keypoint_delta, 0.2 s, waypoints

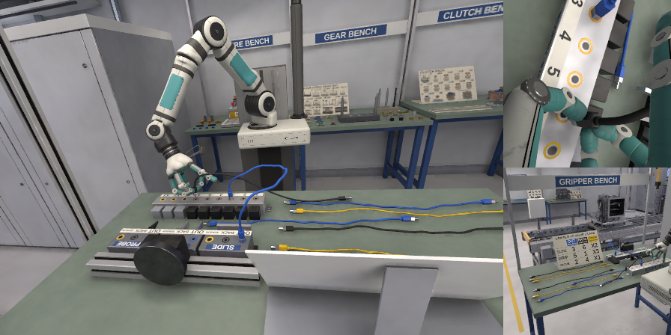R -246 391 710, 43 84 -34, -63 1 -78, 12, tips 0 -14 132, 98 -32 141, 6 11 131, -6 13 132, -98 -32 142. Base. Camera 473, -4 41 91, 99 11 0

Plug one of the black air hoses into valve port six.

R500500500493500491507500509t500510492i502499499m496493495r503491493l498499498 B500500500
